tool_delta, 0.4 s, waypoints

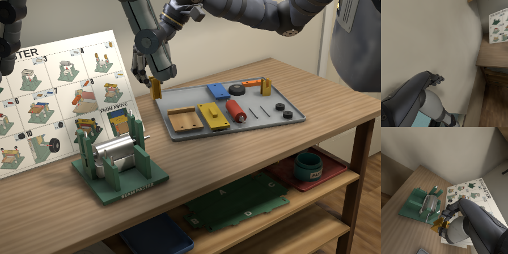R -104 413 988, 0 100 0, -94 0 -34, 14, tips 15 32 124, 23 61 126, 6 62 125, -10 43 56, -21 41 51. L -82 105 286, 0 100 0, 99 0 -12, 96, tips 15 12 123, 21 -106 124, 4 -106 125, -13 -107 122, -28 -104 102. Base. Camera 619, -2 48 88, 100 4 0

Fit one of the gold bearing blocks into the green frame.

R518555505500500474486t502516494i499490497m500492497r500499500l501500500 L500500500500500500500 B500500500
